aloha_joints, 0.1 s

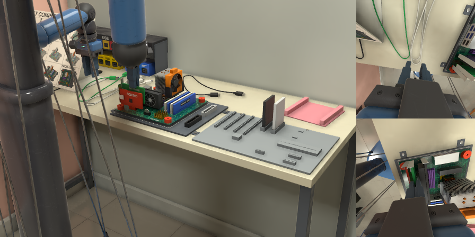R joints -41 0 98 0 -98 -49, 350 17 931, 0 0 -100, 100 0 0, 5. L joints 2 -14 112 0 -98 -2, 349 225 934, 0 0 -100, 0 -100 0, 26. Torso joints 845. Base. Camera -798 -1001 1489, 74 53 -42, 58 -82 -3
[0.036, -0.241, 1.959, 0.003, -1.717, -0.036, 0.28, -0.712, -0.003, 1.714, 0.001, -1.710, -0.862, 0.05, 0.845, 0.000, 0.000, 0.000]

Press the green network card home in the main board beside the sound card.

[0.035, -0.242, 1.960, 0.002, -1.718, -0.035, 0.28, -0.682, -0.026, 1.734, 0.034, -1.678, -0.883, 0.00, 0.845, 0.000, 0.000, 0.000]
